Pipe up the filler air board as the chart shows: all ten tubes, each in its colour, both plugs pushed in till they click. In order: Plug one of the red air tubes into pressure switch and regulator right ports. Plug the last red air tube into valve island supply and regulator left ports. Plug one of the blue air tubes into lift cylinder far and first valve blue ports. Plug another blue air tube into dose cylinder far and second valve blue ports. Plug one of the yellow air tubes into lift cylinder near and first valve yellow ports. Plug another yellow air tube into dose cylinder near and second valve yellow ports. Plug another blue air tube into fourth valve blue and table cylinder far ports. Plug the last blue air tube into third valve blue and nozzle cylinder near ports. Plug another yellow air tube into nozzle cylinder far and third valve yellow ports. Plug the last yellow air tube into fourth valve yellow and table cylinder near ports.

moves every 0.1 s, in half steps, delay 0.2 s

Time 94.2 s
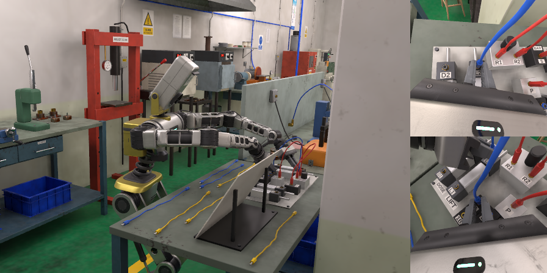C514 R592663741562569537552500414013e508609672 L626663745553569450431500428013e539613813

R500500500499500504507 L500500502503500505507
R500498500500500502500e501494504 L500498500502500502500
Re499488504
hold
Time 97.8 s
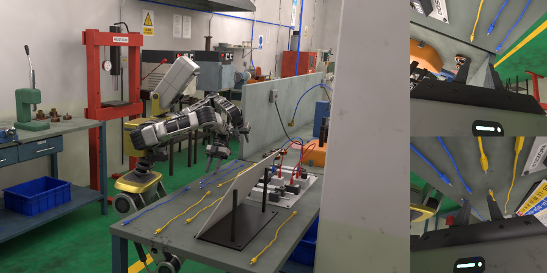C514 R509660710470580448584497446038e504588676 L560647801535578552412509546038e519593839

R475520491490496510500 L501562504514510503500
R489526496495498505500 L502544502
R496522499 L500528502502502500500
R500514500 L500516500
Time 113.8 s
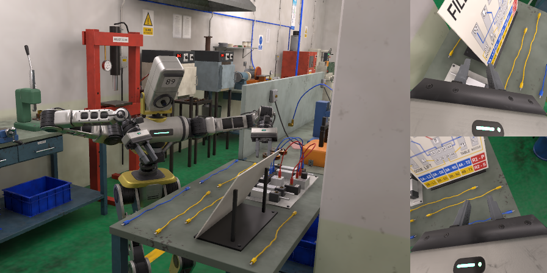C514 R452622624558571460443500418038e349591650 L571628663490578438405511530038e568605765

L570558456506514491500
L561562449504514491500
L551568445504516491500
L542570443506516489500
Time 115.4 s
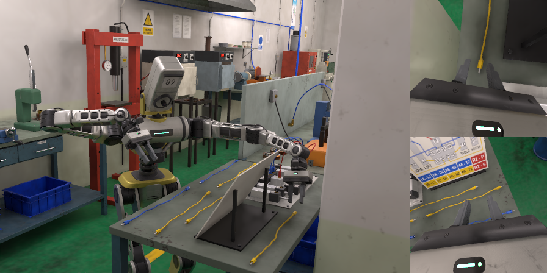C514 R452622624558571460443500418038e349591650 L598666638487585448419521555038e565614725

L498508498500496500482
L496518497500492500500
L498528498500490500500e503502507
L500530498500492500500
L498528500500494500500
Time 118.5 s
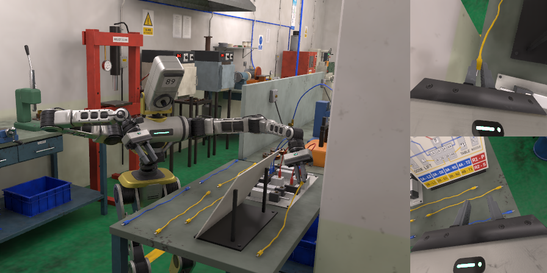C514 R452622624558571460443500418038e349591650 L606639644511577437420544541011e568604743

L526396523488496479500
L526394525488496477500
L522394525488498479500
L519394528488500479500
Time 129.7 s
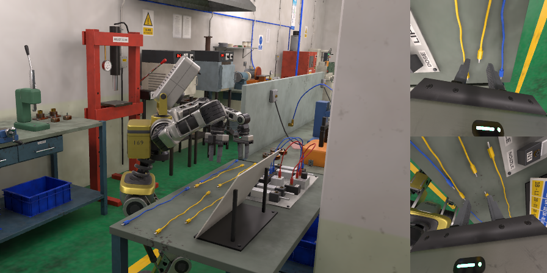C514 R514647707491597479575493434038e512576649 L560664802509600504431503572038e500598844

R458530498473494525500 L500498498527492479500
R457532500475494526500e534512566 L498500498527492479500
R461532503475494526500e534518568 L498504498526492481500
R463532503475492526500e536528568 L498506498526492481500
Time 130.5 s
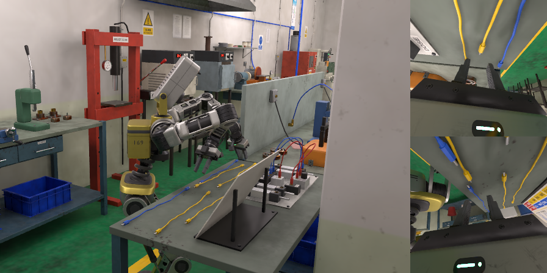C514 R497662708461572443583500444038e527585677 L560665801537580547422500563038e506591833

R498524500 L498504498517494487500
R500516500 L498502500510496492500
hold
hold
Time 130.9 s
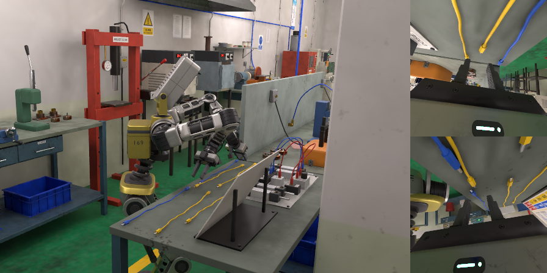C514 R496666708461571441583500444038e529589680 L560666800542571556420500560038e510592827

hold
R499508504500496500482 L501510504502504500482
R498520508500494502500 L501520506502506500500
R498528510500492502500 L501528506500506500500
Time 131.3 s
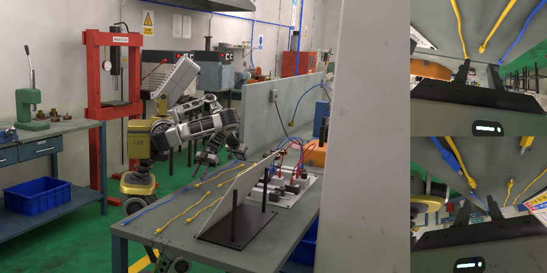C514 R496667708461571441584500445021e529589681 L560667801543571556421500561022e510592827

R500530508500492500500 L501530506500506500500
R499528506 L499530506
R500526502500498500500 L500528502500502500500
R500522500500498500500 L502520500
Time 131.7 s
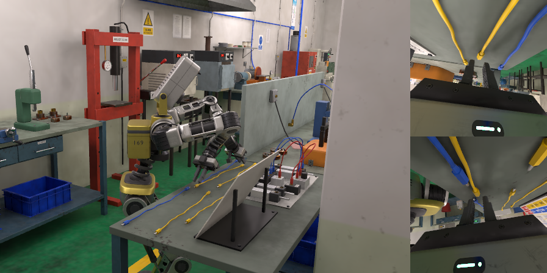C514 R496674710464570439586500449020e530594686 L560674802545571555423499564020e511596828

R500516500 L500514500
R500508502 L500508500e501516506
R500504500 L500504500e500520508
hold
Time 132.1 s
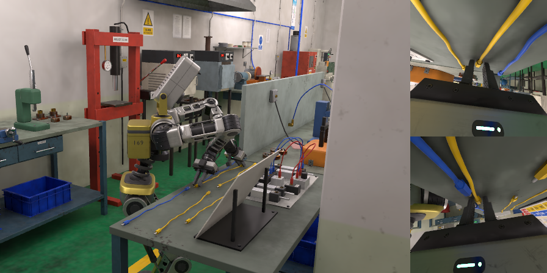C514 R496677710464570438587500450020e531597687 L560677802546570554424500564020e511599828

hold
hold
R500502500502500500480 L500502500500500502480
hold
hold
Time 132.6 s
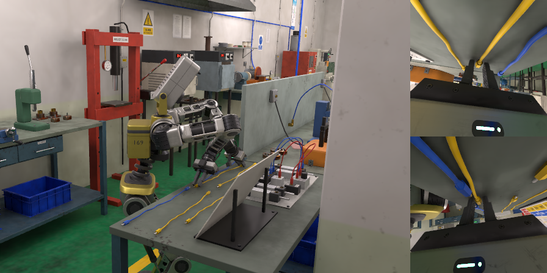C514 R496677710465570438587500450014e531596687 L560677802546570554424500564013e511600829

L500502502
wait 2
R500496502 L500494500
R502486502 L500486500500500500500
R506474503503500496500 L501474496496498499500
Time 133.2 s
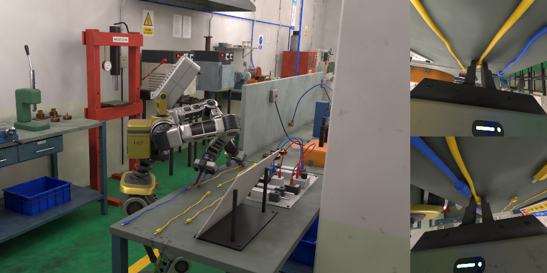C514 R496676710464571439587501450013e531596687 L560676802545571554424499564013e511600829

R511468508507502493500 L500468492490494500500
R520474512514502490500e488464477 L504474489481488502500
R528484514519502485500 L509482485475484503500
R531490516522504482500 L511488486471484503500
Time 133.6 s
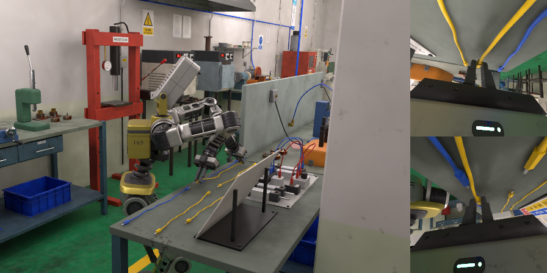C514 R499670712468577445586499449013e529590683 L560670800541577549419505559013e509597831

R533490517524504482500 L511490484469484502500
R533490517524504482500 L511490484467482502500
R533490517524504482500 L511490484467480502500
R535488519524504482500 L512488482469482502500
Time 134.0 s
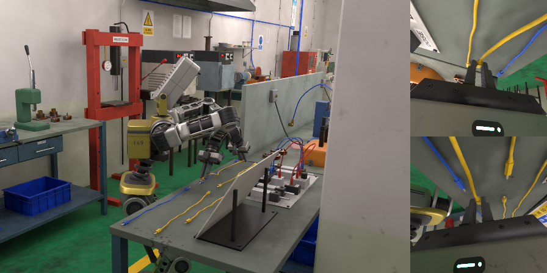C514 R505668715477588459584497446013e527585675 L563668797535586537413515547013e507598835

R539486520524504482500 L514486480469482502500
R545486519524504482500 L518486479469482502500e497502506
R551484520524504482500 L520484479469482502500
R553482522524504480500 L521480476469482502500
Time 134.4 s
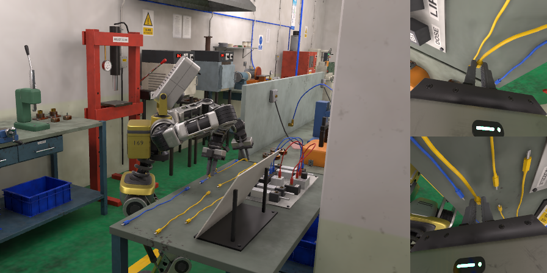C514 R516665720490597479582496443013e524583667 L566665792529594518407523527013e506599837

R555480523524504480500e485492471 L521480476469482502500
R557480523524502482500e487494473 L525480474469482502500
R559480522524502482500e489500473 L525480474469482502500
R561480522524504482500 L526480472469482502500
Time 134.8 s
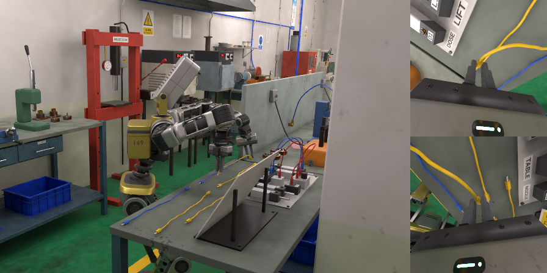C514 R528661725504600497580495440013e521581660 L572660787526597498404526508013e506601838

R563478524524504482500 L528478473469482502500
R564478525524504482500 L530478471469482502500
R566476525524504482500 L532478470467482502500
R568476525524504482500e496506487 L532478470469482502500
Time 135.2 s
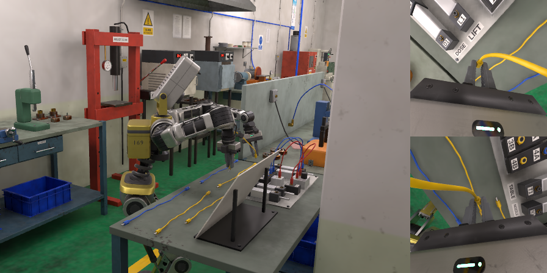C514 R542656731517597515577496437013e519583654 L578655780526594479404524488013e507604837

R570478526524504480500 L532478470469482502500
R572478526524504480500 L535478468469482502500
R572480526524504482500 L537480466469482502500
R574484527524504482500 L537484466469482502500
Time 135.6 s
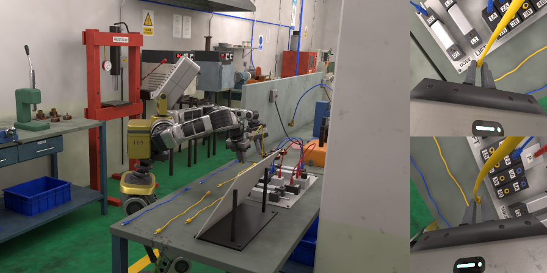C514 R558651736531590531575497434013e519586652 L586650774528588461406516470013e509607834

R574488529524504482500e509518504 L537490466469482502500
R574494530524504482500e512518511 L535498464469482502500e509518483
R569504532522504482500e516524513 L533506464469482500500
R558516527519502485500e517530516 L528518469476486499500
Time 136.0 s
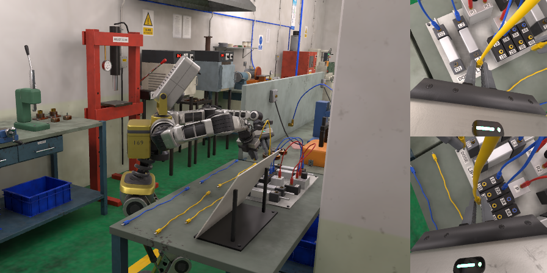C514 R572649742542580544573499432013e522590653 L593649767532579447410507456013e512611830

R543526522514502490500 L523526476484490501500
R524530513507502493500 L513530486492496500500
R509528506 L503528493
R502520502 L500520498
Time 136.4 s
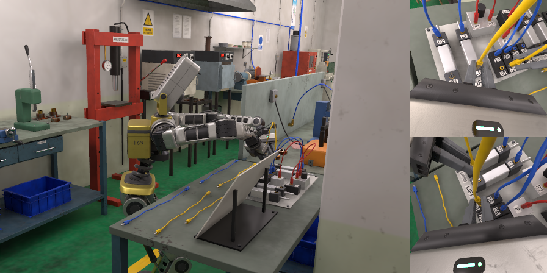C514 R582653747549571551572500430013e525596656 L598654761536571440414500449013e513617827

R500512500 L500512500
hold
hold
L500500500
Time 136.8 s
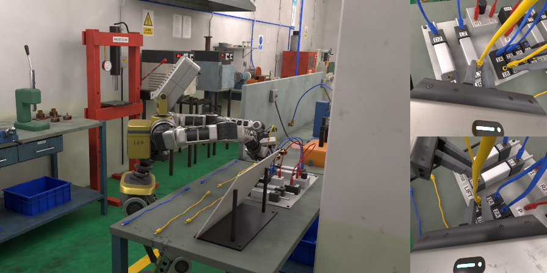C514 R583657747549571551572500430013e526598656 L598657761536571440414500449013e514619827

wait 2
R498504500 L498504500506498503500
R496508501 L498508500509498506500
R496510499 L500510500
R498510500 L500512500
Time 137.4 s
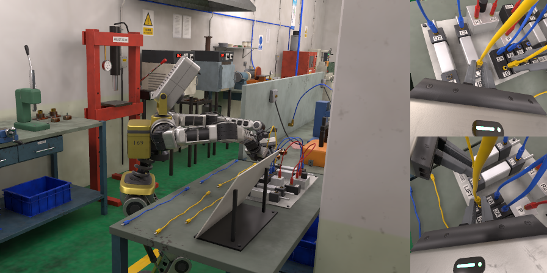C514 R582657747549571551572500430013e526598656 L597658761535574442414500448013e514618826

R500510500 L500512500
R500512500 L500510500
R500512500 L500510500
R500512500 L500512502
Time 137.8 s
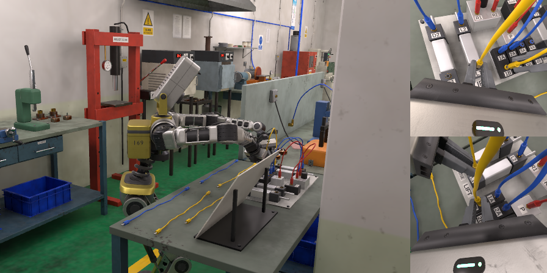C514 R582660747549571551572500430013e526600656 L598660761535574443414500448013e514619825

L498512502
hold
hold
R500512500 L498514502
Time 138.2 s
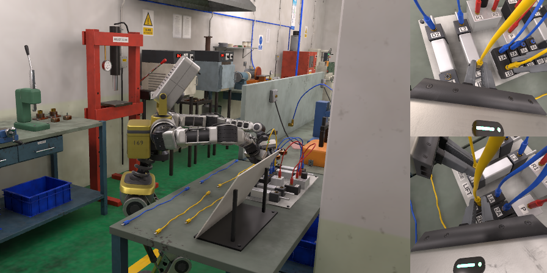C514 R582660747550570551572500430013e526600656 L598661761536574442415501448013e514619826

R500518500 L500518500
R500520500 L500522500
R500522500 L500524500
R500526502 L500528500
R500530502 L500532500
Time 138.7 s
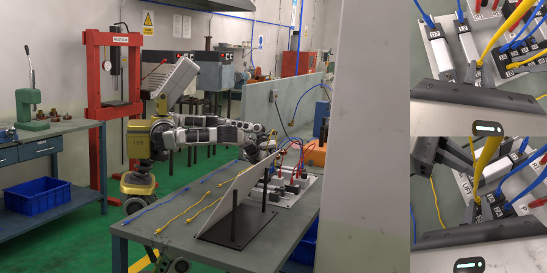C514 R582661747550569551572500430013e526602656 L598662761536573442415501448013e514620825

R500530502 L500532500
R500524502 L500532500
L500532500
hold
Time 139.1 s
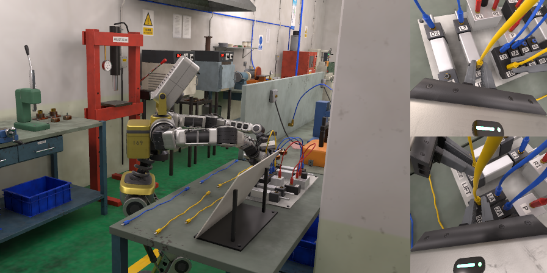C514 R582663747551569551572499430013e526603656 L598663761536573442415501448013e514621826

hold
hold
hold
R500512500 L500512500
R500502500497498506510e500484508 L500502500503502505510
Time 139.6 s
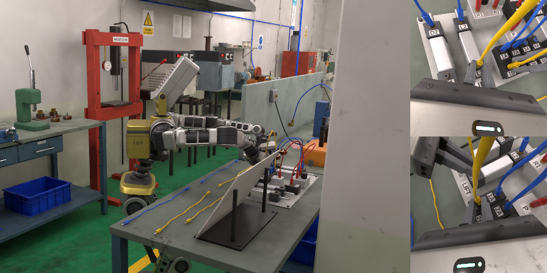C514 R582663747551569551572499430013e526603656 L598663761536573442415501448013e514621825

R500500500497500504507 L498500500503502505507
R500494502 L500496498502500500500
hold
R500498500 L500498502
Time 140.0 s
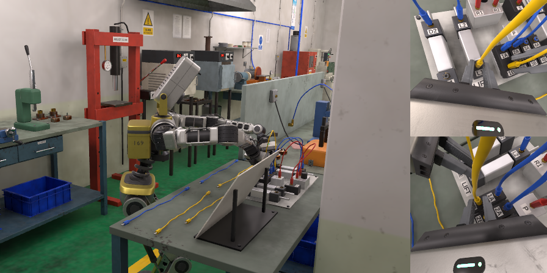C514 R582663747549571551572500430020e526601657 L598663761535574443414500449020e514621825

R497492495 L497494507
R488484488 L491484513e495486515
R478474479498498502500 L485472524e488476528
R471468472495498505500 L480466531502502500500e486478532
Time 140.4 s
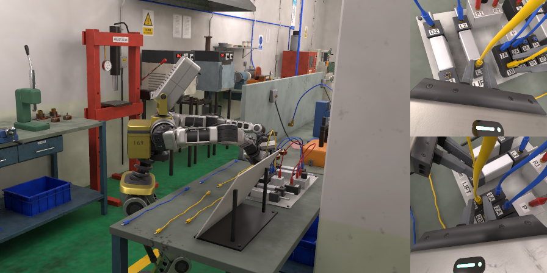C514 R581661746549571551572500430020e525599655 L597661762535574443414500449020e514619827

R465474471486498511500 L477470536506502501500
R461486470479498516500 L475478534508504502500
R458496474474496519500 L473488534510506502500
R458498474471494523500 L473490534514508501500
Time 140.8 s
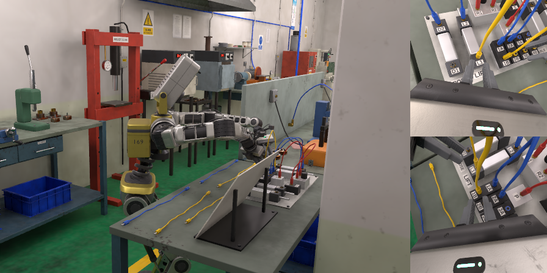C514 R573655739543579544573499431020e522592651 L592655770533577445413502450020e510615834

R456500475469494525500 L471494533518510499500
R454500475469494523518 L470496531522510500518
R456502475469496523500 L467498532524512503500
R456504475469496523500 L467500532528514503500
